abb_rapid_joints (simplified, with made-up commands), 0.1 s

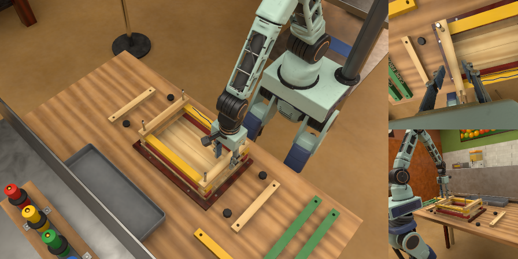R joints 5 24 6 122 -5 33 6, 430 2 136, 0 0 -100, -2 -100 0, 52. Torso joints 401. Base. Camera 940 347 1154, -42 -40 -81, -68 73 -1
MoveAbsJ [4.8,24.5,6.0,122.3,-4.7,33.5,5.5], v10, fine, tool0;
g_MoveTo 52.0;
Set_torso [401.3];
Set_base [0.0,0.0,0.0];

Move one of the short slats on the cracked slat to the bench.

MoveAbsJ [4.5,26.9,5.6,122.8,-5.2,30.5,5.9], v150, fine, tool0;
Set_base [-0.1,0.0,0.0];
